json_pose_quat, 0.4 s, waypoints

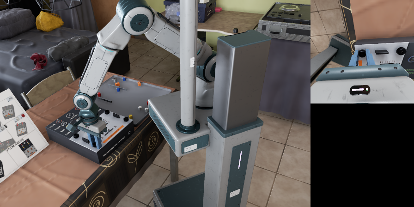R 89 479 90, 0 0 -100, 81 59 0, 22. Base. Camera -800 528 842, 78 -28 -56, -37 -93 -6
{"arm": {"position": [0.089, 0.479, 0.090], "rotation": [0.003, -0.452, -0.892, -0.002], "gripper": 0.022}, "base": [0.000, 0.000, 0.000]}

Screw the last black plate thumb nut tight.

{"arm": {"position": [0.090, 0.479, 0.090], "rotation": [0.003, -0.802, -0.597, -0.001], "gripper": 0.000}}
